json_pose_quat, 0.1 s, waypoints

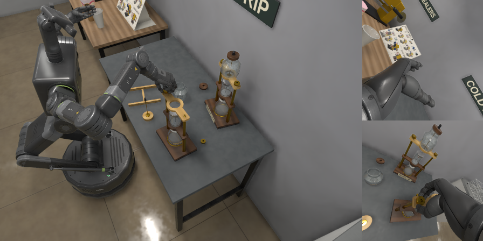R 522 -232 328, 0 0 -100, 99 -12 0, 21, tips 16 29 124, 23 66 125, 6 64 125, -9 41 58, -21 40 52. L 199 491 368, 95 -30 12, -31 -95 7, 96, tips 15 12 123, 21 -106 124, 4 -106 125, -13 -107 122, -28 -104 102. Base. Camera 402 -1025 1138, 14 59 -79, 97 -23 0
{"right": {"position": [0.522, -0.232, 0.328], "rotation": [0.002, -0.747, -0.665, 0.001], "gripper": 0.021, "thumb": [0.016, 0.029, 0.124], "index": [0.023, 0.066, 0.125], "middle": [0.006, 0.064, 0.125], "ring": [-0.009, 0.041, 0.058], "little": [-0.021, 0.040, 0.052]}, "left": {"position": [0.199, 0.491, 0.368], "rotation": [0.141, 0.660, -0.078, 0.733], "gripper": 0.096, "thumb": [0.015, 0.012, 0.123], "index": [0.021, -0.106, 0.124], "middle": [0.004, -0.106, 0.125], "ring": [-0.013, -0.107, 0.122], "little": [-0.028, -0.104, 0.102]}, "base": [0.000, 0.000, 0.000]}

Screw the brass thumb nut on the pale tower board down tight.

{"right": {"rotation": [0.002, -0.842, -0.539, 0.001], "gripper": 0.006, "thumb": [0.016, 0.039, 0.121], "index": [0.022, 0.060, 0.123], "middle": [0.006, 0.060, 0.123], "ring": [-0.010, 0.040, 0.058], "little": [-0.021, 0.040, 0.053]}, "base": [-0.001, 0.000, 0.000]}
